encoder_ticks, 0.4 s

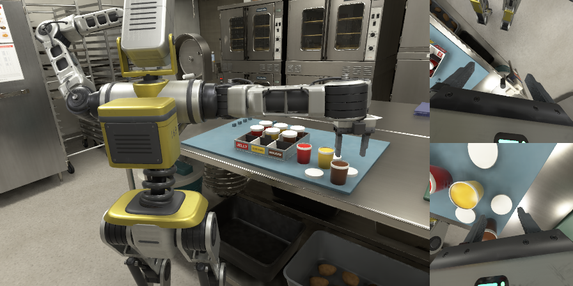R joints 79 122 -86 104 -85 85 -24, 175 -592 87, 0 0 -100, 10 -99 0, 67. L joints 145 38 -94 115 -38 99 -100, 256 114 347, 0 0 -100, 0 100 0, 110. Torso joints 432. Base. Camera -714 -312 465, 92 17 -36, 16 -99 -6
2952,3440,1075,3232,1076,3010,1773,67,3698,2481,981,3355,1618,3169,907,110,432,0,0,2048

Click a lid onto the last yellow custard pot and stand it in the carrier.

2952,3420,962,3220,1048,2900,1776,67,3699,2480,982,3352,1620,3172,906,110,430,0,0,2048
